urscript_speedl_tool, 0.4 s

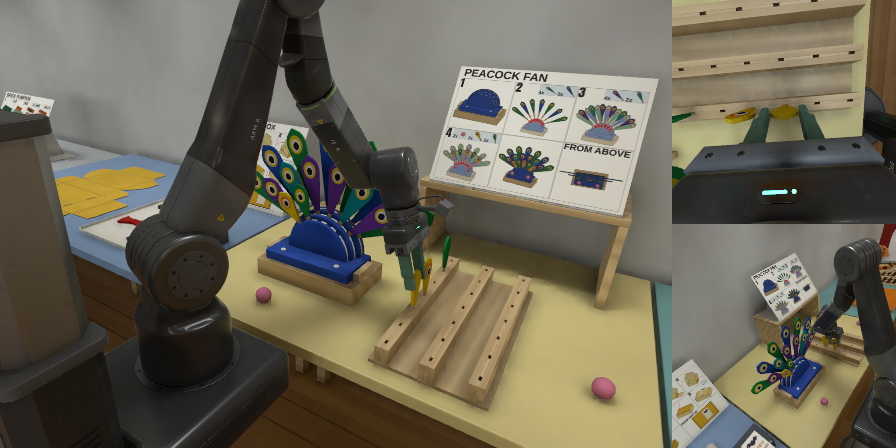R 170 446 766, 23 96 -15, -52 0 -85, 42. Base. Camera 557, 1 40 92, 100 -3 0

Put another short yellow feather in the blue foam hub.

speedl(in_tool([-0.001, -0.001, 0.001, 0.00, 0.00, 0.00]), a=5)
rq_move(170)
set_base([0.000, 0.000, 0.000])
